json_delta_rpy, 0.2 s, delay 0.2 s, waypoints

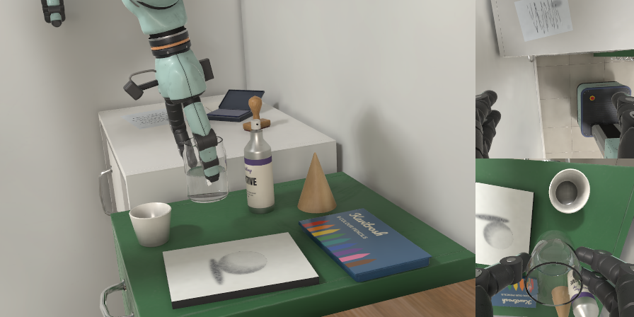R 702 -144 871, 17 0 -99, 0 100 0, 58, tips 0 -43 176, 15 37 178, -15 38 178. L 519 476 1083, 0 0 -100, 0 -100 0, 152, tips 0 92 177, 15 -91 178, -15 -91 178. Camera 505 -1023 1154, 26 92 -30, 95 -30 -7

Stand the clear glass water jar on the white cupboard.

{"right": {"position": {"x": -7.2, "y": 86.8, "z": 26.2}, "rotation": {"roll": -0.1, "pitch": 0.2, "yaw": 0.0}, "grip": 0.29, "thumb": {"thumb_x": 0.0, "thumb_y": 25.7, "thumb_z": -6.0}, "index": {"index_x": 0.0, "index_y": -20.6, "index_z": -4.9}, "middle": {"middle_x": 0.0, "middle_y": -19.6, "middle_z": -4.2}}, "left": {"position": {"x": 0.7, "y": -0.2, "z": -0.3}}}
